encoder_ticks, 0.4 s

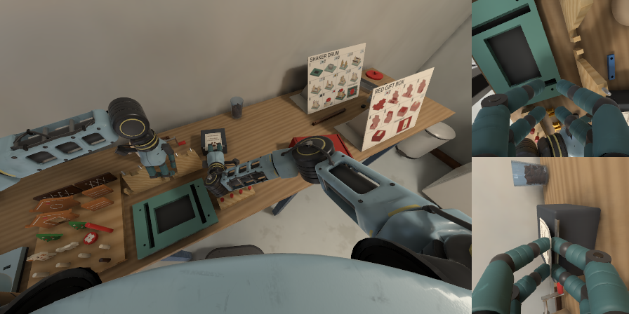R joints 66 2 -118 79 -7 -78 -62, 556 49 90, 94 5 -33, -33 -1 -94, 0, tips 18 -6 130, 19 6 130, -19 5 130, -19 -6 130. L joints 80 59 -85 122 83 -89 -118, 402 201 195, 0 0 -100, 100 0 0, 12, tips 19 14 131, 19 -14 131, -19 -13 131, -19 13 131. Torso joints 814. Base. Head -5 56. Camera 126 -4 652, 55 -5 -83, -9 -100 0
2794,2068,711,2946,1970,1166,1346,0,18,-6,130,19,6,130,-19,5,130,-19,-6,130,2956,2720,1076,3434,2997,1034,710,12,19,14,131,19,-14,131,-19,-13,131,-19,13,131,814,0,0,2048,1991,2686

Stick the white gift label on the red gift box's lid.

2869,2112,747,3095,1992,1076,1294,0,18,1,127,19,-5,125,-19,-5,125,-19,6,124,2956,2720,1076,3433,2997,1033,710,12,19,14,131,19,-14,131,-19,-14,131,-19,14,131,814,0,0,2048,1991,2686
